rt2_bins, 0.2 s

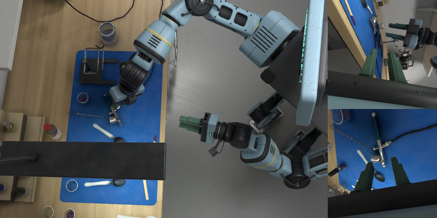R 653 -452 88, 36 -10 -93, -91 20 -37, 36. L 534 -251 76, 51 -85 -10, -29 -28 91, 24. Camera 821 30 1484, -18 -25 -95, -74 68 -3

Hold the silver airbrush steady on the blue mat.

0 133 110 114 132 146 126 171 128 128 128 128 128 128 199
